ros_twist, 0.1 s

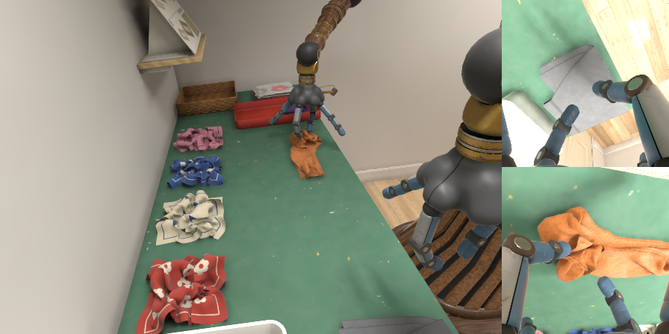R 559 -250 70, 9 12 -99, 60 79 15, 62, tips 0 -41 179, 146 0 157, 0 40 179, -143 0 160. L 502 555 238, 0 0 -100, -97 -24 0, 35, tips 0 27 179, 146 0 157, 0 -27 179, -146 0 158. Base. Camera 788 893 644, -1 -85 -52, -99 7 -10

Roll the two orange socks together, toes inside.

right_twist: {linear: {x: -0.008, y: -0.052, z: 0.007}, angular: {x: 0.03, y: -0.05, z: 0.31}}
right_gripper: {position: 0.066}
right_thumb: {thumb_x: 0.000, thumb_y: 0.000, thumb_z: 0.000}
right_index: {index_x: 0.000, index_y: 0.000, index_z: 0.000}
right_middle: {middle_x: 0.000, middle_y: 0.000, middle_z: 0.000}
right_ring: {ring_x: 0.000, ring_y: 0.000, ring_z: 0.000}
left_twist: {linear: {x: 0.000, y: 0.000, z: 0.000}, angular: {x: 0.00, y: 0.00, z: 0.00}}
left_gripper: {position: 0.035}
left_thumb: {thumb_x: 0.000, thumb_y: 0.000, thumb_z: 0.000}
left_index: {index_x: 0.000, index_y: 0.000, index_z: 0.000}
left_middle: {middle_x: 0.000, middle_y: 0.000, middle_z: 0.000}
left_ring: {ring_x: 0.000, ring_y: 0.000, ring_z: 0.000}
cmd_vel: {linear: {x: 0.000, y: 0.000}, angular: {z: 0.00}}
